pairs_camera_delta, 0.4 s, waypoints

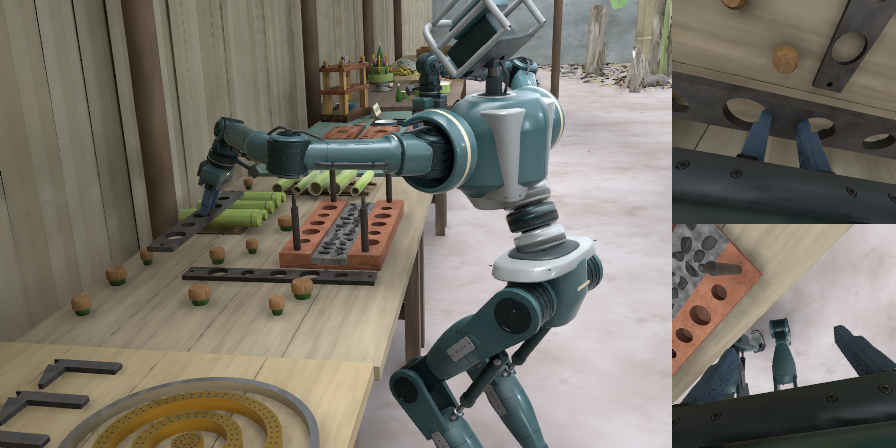R 273 -249 2030, 5 95 30, 67 -25 70, 110. L -318 -37 1731, -33 88 35, -20 30 -93, 29. Base. Camera 1350, -5 -95 -30

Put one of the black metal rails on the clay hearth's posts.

R: position x=+0 y=+0 z=+0 rotation rx=+0.0 ry=+0.0 rz=+0.1 | L: position x=+124 y=-75 z=+39 rotation rx=-0.1 ry=+0.3 rz=+0.2 grip=-29 | base forward=+0 left=+0 turn_left=+0.0
